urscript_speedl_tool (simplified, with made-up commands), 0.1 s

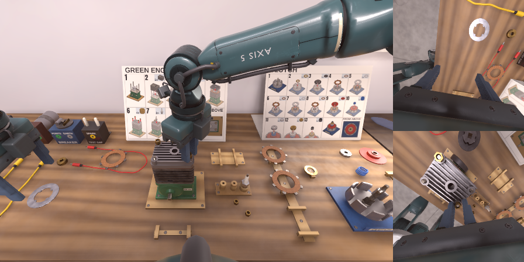R -17 314 290, 0 100 1, 58 -1 81, 19. L -362 323 230, 0 100 0, 1 0 100, 84. Base. Head 0 40. Camera 508, 0 64 77, 100 0 0

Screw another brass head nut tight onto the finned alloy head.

right: speedl(in_tool([-0.001, -0.003, 0.000, 0.00, -0.04, -2.24]), a=5)
right: rq_move(211)
left: speedl(in_tool([0.000, 0.000, 0.000, 0.00, 0.00, 0.00]), a=5)
left: rq_move(61)
set_base([0.000, 0.000, 0.00])
set_head([0.00, 0.00])
